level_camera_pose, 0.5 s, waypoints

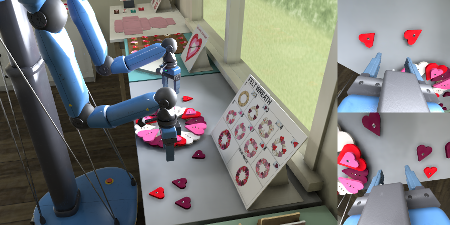R -31 727 895, 0 100 0, 17 0 -99, 61. L -18 728 1383, 0 100 -1, 70 -1 -72, 68. Base. Camera 795, -2 53 85, 100 4 0
R492682474500600500517500401061 L495682596500600499570499428068 B500500500

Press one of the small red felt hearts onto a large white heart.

L486686615500600500600500499068
